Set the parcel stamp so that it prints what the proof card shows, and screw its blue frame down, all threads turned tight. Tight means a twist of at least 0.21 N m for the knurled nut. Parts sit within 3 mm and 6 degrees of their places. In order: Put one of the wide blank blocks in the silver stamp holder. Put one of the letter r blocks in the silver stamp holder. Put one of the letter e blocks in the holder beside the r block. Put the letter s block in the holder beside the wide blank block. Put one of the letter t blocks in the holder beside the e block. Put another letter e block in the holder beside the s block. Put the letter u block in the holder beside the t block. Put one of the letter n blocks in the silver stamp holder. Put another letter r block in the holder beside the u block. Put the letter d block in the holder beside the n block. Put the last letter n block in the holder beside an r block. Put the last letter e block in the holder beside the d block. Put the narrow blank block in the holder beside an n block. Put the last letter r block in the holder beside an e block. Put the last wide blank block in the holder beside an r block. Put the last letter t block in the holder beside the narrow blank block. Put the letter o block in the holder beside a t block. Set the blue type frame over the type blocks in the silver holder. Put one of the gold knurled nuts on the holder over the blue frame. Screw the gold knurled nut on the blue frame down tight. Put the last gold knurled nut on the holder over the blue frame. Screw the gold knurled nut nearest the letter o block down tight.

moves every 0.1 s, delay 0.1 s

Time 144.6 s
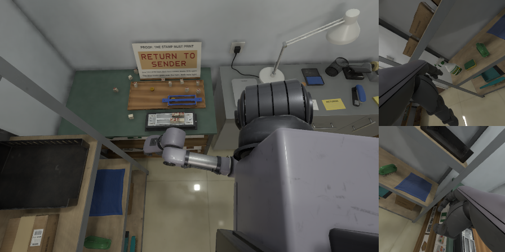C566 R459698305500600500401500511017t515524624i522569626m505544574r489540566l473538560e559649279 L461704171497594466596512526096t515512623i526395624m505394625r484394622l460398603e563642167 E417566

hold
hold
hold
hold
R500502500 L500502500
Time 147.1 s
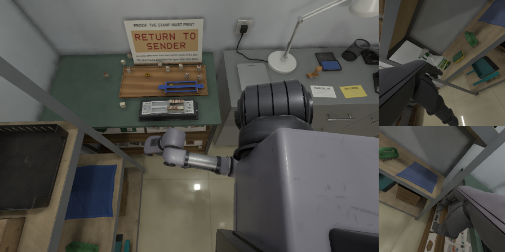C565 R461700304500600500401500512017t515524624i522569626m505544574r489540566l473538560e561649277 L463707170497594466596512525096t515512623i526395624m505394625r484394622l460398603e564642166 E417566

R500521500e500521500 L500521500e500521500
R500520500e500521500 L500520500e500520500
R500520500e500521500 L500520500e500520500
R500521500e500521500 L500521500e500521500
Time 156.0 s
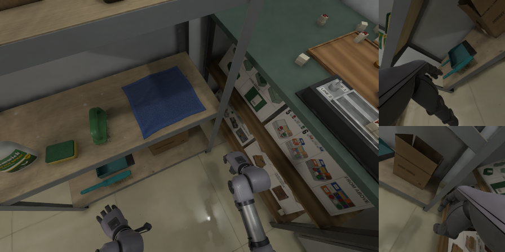C564 R546703298500600500471500596017t515524624i522569626m505544574r489540566l473538560e563652195 L425710242468594489562512423096t515512623i526395624m505394625r484394622l460398603e462645148 E483564

R500521500e500521500 L500521500e500521500
R500521500e500521500 L500521500e500521500
R500517500e500520500 L500517500e500520499
R500513500e499520500 L500513500e499519498
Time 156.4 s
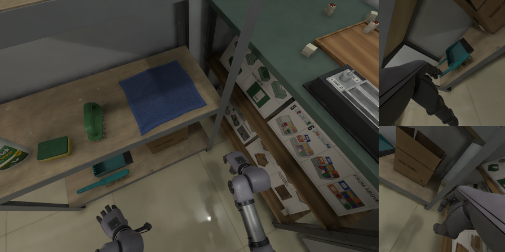C564 R546701298500600500471500596017t515524624i522569626m505544574r489540566l473538560e561650195 L424707242468594490562512422096t515512623i526395624m505394625r484394622l460398603e460643148 E483564

R500508500e499513500 L500508500e499513499
L500503500
hold
hold
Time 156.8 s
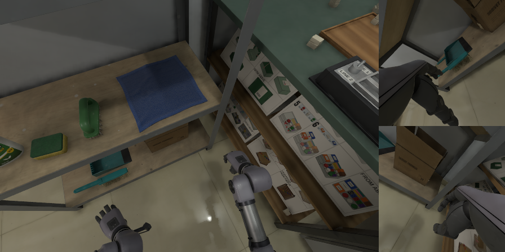C563 R544698298500600500471500596017t515524624i522569626m505544574r489540566l473538560e560650196 L422705243468594490562513422096t515512623i526395624m505394625r484394622l460398603e459642148 E483564

L500501500
R500501500
R500502500
R502507497497503500500
R506513494494506499500
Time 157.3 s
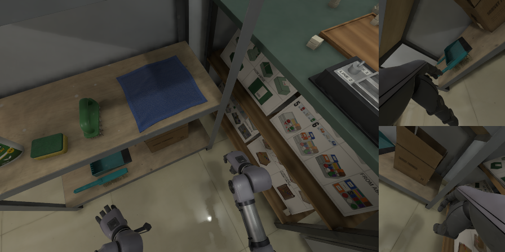C563 R544699298500600499472501596017t515524624i522569626m505544574r489540566l473538560e560650196 L422705243468594490562512422096t515512623i526395624m505394625r484394622l460398603e459643148 E483564

R511523489489511498500
R516532484485516497500
R521537478483521495500
R525540474482524492500
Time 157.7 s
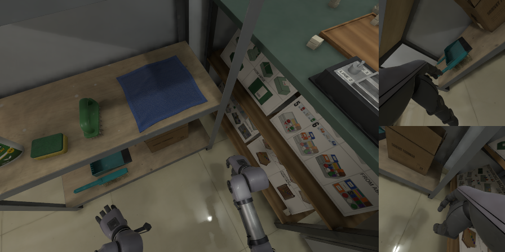C563 R549708293501599484487516598017t515524624i522569626m505544574r489540566l473538560e561650197 L422705243468594490562512422096t515512623i526395624m505394625r484394622l460398603e459643148 E483564

R528538472483526489500
R532536471484528487500
R534531471487529484500
R536527471489529482500
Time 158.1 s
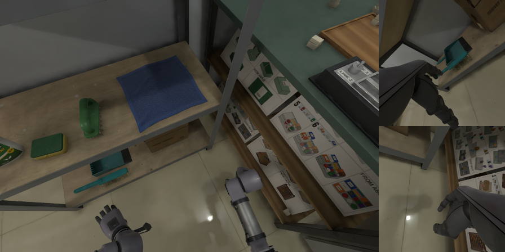C563 R561724280503591459528539588017t515524624i522569626m505544574r489540566l473538560e563651200 L422705243468594490562512422096t515512623i526395624m505394625r484394622l460398603e459643148 E483564

R536522471492528480500
R537517472495526477500
R538513472497525475500
R540509472499524473500
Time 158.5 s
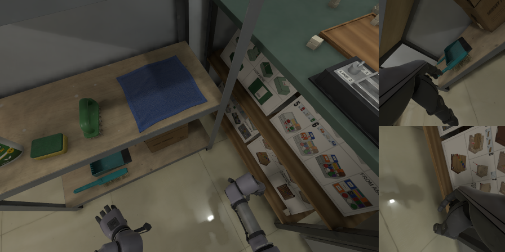C563 R579735265509583444576530558017t515524624i522569626m505544574r489540566l473538560e565652205 L422705243468594490562512422096t515512623i526395624m505394625r484394622l460398603e459643148 E483564

R540503475502522471500
R538499477504519470500
R533496481505515472500
R527494485506511476500
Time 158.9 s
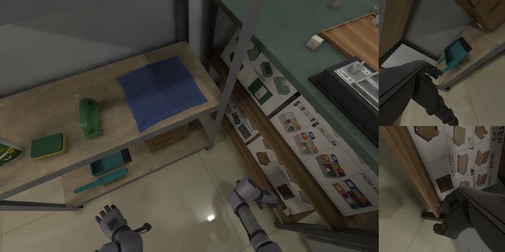C563 R597735254525577442595492531017t515524624i522569626m505544574r489540566l473538560e566653209 L423705243468594490562512422096t515512623i526395624m505394625r484394622l460398603e459643148 E483564

R518495490505506483500
R511497493502503490500
R505498497501502495500
hold
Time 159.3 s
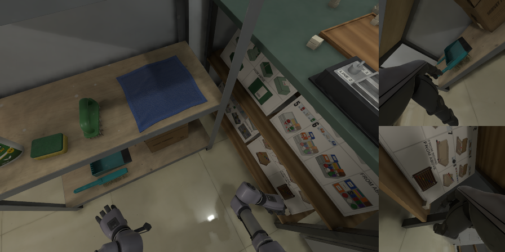C563 R604733251537574444593470522017t515524624i522569626m505544574r489540566l473538560e567653210 L422705243468594490562512422096t515512623i526395624m505394625r484394622l460398603e459643148 E483564

hold
hold
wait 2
R501501500t500501500i500499500
R508504499t500502500i500498500
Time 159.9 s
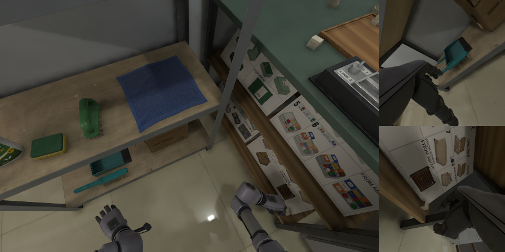C563 R604733251537574444593469521017t515524624i522569626m505544574r489540566l473538560e567653210 L422705243468594490562512422096t515512623i526395624m505394625r484394622l460398603e459643148 E483564

R517507499501499499500t501506499i500494499m500500499r500500499l500500499
R526511499502499497500t500502500i500498500m500500501r500501500l500499500
R531513498502499497500t500502500i500497500m500500501l500500499
R531514498502499498500t500506499i499494498m500500499r500500499
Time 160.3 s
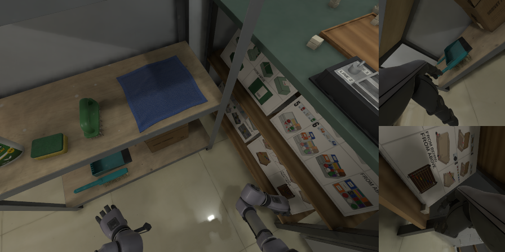C563 R613737250540573445592466521012t515528624i522565625m505544574r489540565l473537559e570653212 L422705243468594490562512422096t515512623i526395624m505394625r484394622l460398603e459643148 E483564

R528514498502499498500t500499500i500499500m500500499r500500501l500501500
R521513498t500499500i500502500m500500499l500500501
R513510499m500500501r500500501
R506505499
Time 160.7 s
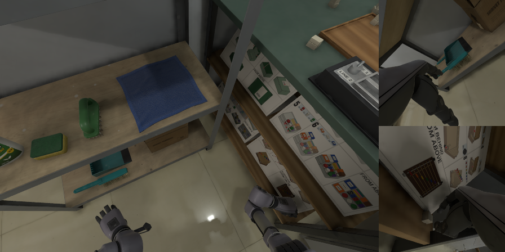C563 R623743249542573447591463521011t515528624i522564625m505544573r489540566l473538559e573653218 L422705243468594490562512422096t515512623i526395624m505394625r484394622l460398603e459643148 E483564

hold
hold
hold
hold
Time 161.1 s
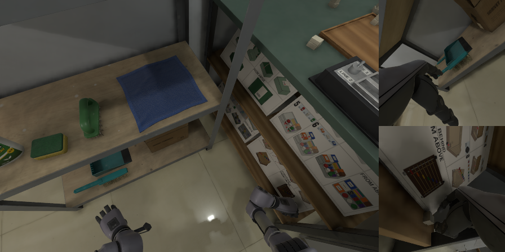C563 R625743249542574447591463521012t515528624i522565625m505544574r489540566l473537560e574653219 L422705243468594490562512422096t515512623i526395624m505394625r484394622l460398603e459643148 E483564

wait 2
R501504499499500502500
R502508498498500504500
R502509498498500504500
R501509499499500503500t500501500i500499500
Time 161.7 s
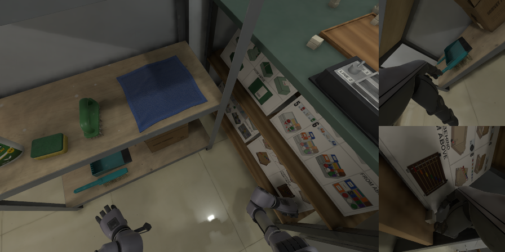C563 R625746248540574446592467522012t515528624i522565625m505544574r489540566l473537560e574653220 L422705243468594490562512422096t515512623i526395624m505394625r484394622l460398603e459643148 E483564

R500508499t500504500i500496500
R500506500
R500504500t500504500i500496500
Rt500499500i500498500
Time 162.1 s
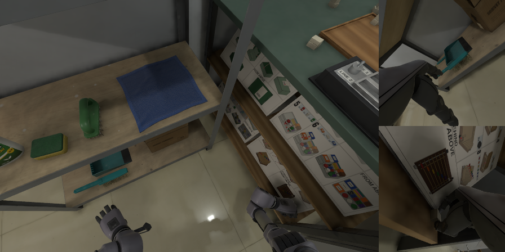C563 R625749248538574445592469522007t515531624i522562625m505544574r489540566l473537560e573653224 L422705243468594490562512422096t515512623i526395624m505394625r484394622l460398603e459643148 E483564

Rt501503499i500497499m500500499r500500499l500500499
Rt501508498i499492497m500500497r500500497l500500498
Rt502514496i499488495l500500497
Rt501511497i499490497m500500497r500500497
Rt502507499i500495499m500500497r500500497l500500498
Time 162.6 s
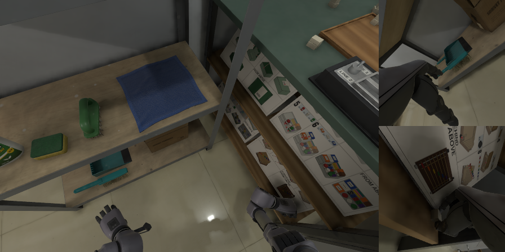C563 R625749248538575445592469522005t514532624i522560625m505544572r489540564l473538557e573653225 L422705243468594490562512422096t515512623i526395624m505394625r484394622l460398603e459643148 E483564

Rt502505499i500496499m500500497l500500498
R499499500m500500497r500500497l500500498
R497495501m500500497r500500497l500500498
R495491502m500500497r500501498l500501498
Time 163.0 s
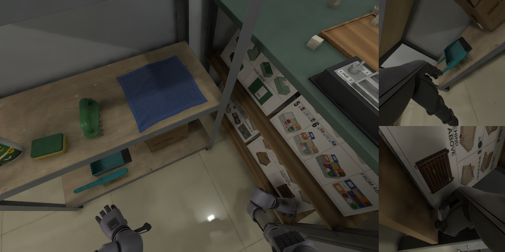C563 R625749248538575445592469522006t515532624i522561625m505544568r489540561l473538555e573653224 L422705243468594490562512422096t515512623i526395624m505394625r484394622l460398603e459643148 E483564

R494489502
R495489501
R497493500
hold
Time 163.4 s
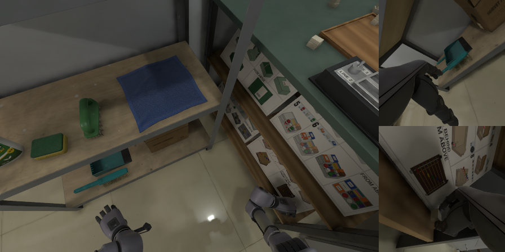C563 R623744249538575445592469522006t515532624i522561625m505544566r488541559l473538553e574653219 L422705243468594490562512422096t515512623i526395624m505394625r484394622l460398603e459643148 E483564

hold
hold
hold
hold
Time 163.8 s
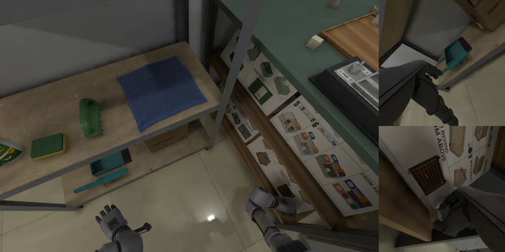C563 R622744249538575445592469522006t515532624i522561625m505544566r488541559l473538553e574653218 L422705243468594490562512422096t515512623i526395624m505394625r484394622l460398603e459643148 E483564

hold
R494496502
R487492504
R481489505
R478488506
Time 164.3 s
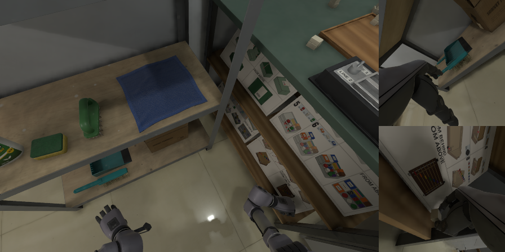C563 R620742250538575445592469522006t515532624i522561625m505544566r488541559l473538553e573653217 L423705243468594490562512422096t515512623i526395624m505394625r484394622l460398603e459643148 E483564

R478487506
R478485506
R475480507500498500500
R472475508500496500500t501507498i500494498m500501499r500501499l500501499
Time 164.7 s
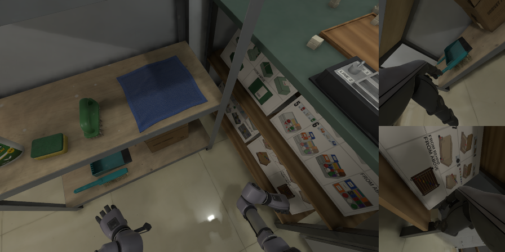C563 R610736252538575446592469522006t515532624i522561625m505544566r488541559l473538553e570653213 L422705243468594490562512422096t515512623i526395624m505394625r484394622l460398603e459643148 E483564

R469471508499495501500t501506498
R469470507499495501500t501507498i500493498r500501498
R468469508499495501500t501508498i499492498m500500499l500501499
R470470508499495500500t501510497i499490497m500500498
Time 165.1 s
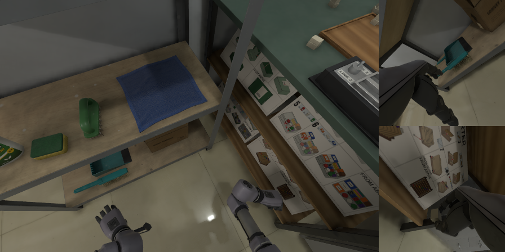C563 R598724256541575448591470528006t515532624i522561625m505545565r488542558l472539552e564652206 L422705243468594490562512422096t515512623i526395624m505394625r484394622l460398603e459643148 E483564

R472471508500495500500t502511497i499489496r500500499l500501499
R476476507500496501500t502513496i499488495
R483483504499497501500l500500499
R490490502499498500500t503514496i499488496
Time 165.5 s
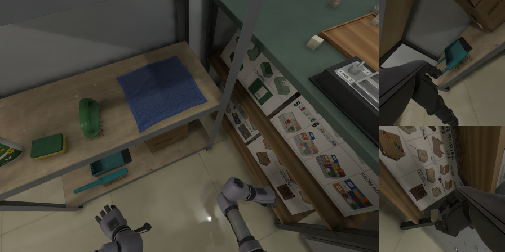C563 R586712260543575451589471535006t514532624i522560625m505545563r488542556l472540551e556651201 L422705243468594490562512422096t515512623i526395624m505394625r484394622l460398603e459643148 E483564

R496496501t503511497i499490497
Rt503507499i500494499
Rt502505499i499495499m500500501l500500501
Rr500500501
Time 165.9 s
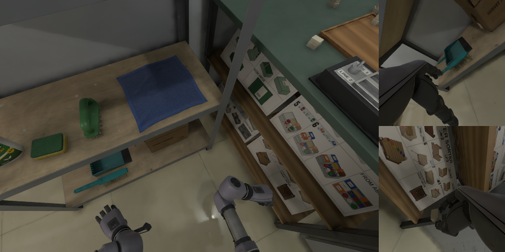C563 R583709260544575451589472537006t515532624i522561626m505545563r488542556l472540551e553651200 L423705243468594490562512422096t515512623i526395624m505394625r484394622l460398603e459643148 E483564

Rm500500502
Rl500499501
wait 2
R500499500 L500499500
R500497500 L500497500
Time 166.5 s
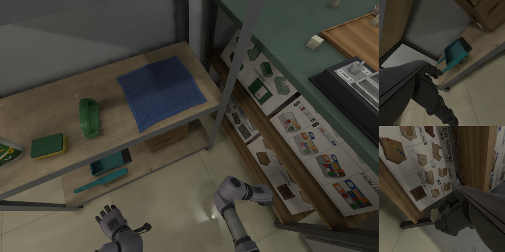C563 R583709260544575451589471536006t515532624i522561626m505545565r488542557l472539552e553651200 L422705243468594490562512422096t515512623i526395624m505394625r484394622l460398603e459643148 E483564

R500494500e500493500 L500494500e500493500
R500490500e500488500 L500490500e500488501
R500487501e500485500 L500487500e500485501
R500484501e500484500 L500485500e500484500
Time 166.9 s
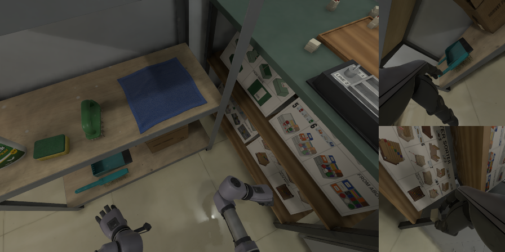C564 R585708261545575451588472537006t515532624i522561626m505545565r488542557l472539552e555650201 L424704243468594489562512423096t515512623i526395624m505394625r484394622l460398603e461642148 E483564

R500480500e500480499 L500481500e500481500
R500478499e500479499 L500478500e500479500
R500476499e500479498 L500475500e500479499
R500475500e500479498 L500475500e499479499
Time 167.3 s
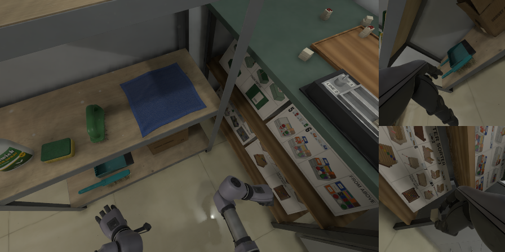C564 R586709265545575451588472537006t515532624i522561626m505545565r488542557l472539552e557653204 L426705246468594489562512423096t515512623i526395624m505394625r484394622l460398603e463644152 E483564

R500478501e500479499 L500478500e500480500
R500480501e500479500 L500479500e500479500
R500479500e500479499 L500479500e500479500
R500478500e500479499 L500479500e500479500
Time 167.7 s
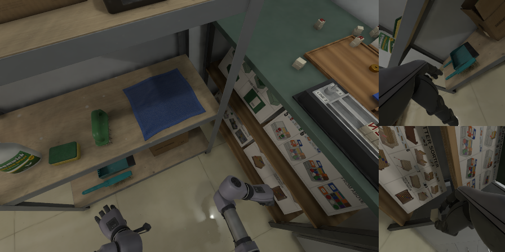C563 R586707263544575451589472537006t515532624i522561626m505545565r488542557l472539552e556651203 L425703246468594489562512422096t515512623i526395624m505394625r484394622l460398603e461643150 E483564

R500479500e500479499 L500479500e500479500
R500481500e500479500 L500481500e500480500
R500480500e500479500 L500479500e500479500
R500480500e500479500 L500480500e500479500
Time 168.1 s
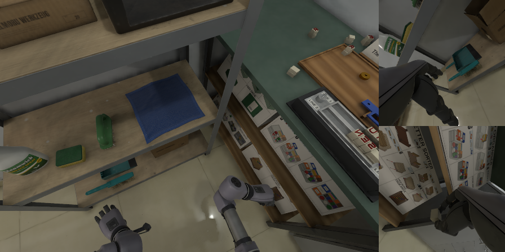C563 R587706262545575452588472538006t515532624i522561626m505545565r488542557l472539552e558650201 L427702243468594489563512423096t515512623i526395624m505394625r484394622l460398603e464642148 E483564

R500478500e500479499 L500479500e500479500
R500480500e500480500 L500480500e500480500
R500480500e500479500 L500479500e500480500
R500480500e500479500 L500480500e500479501
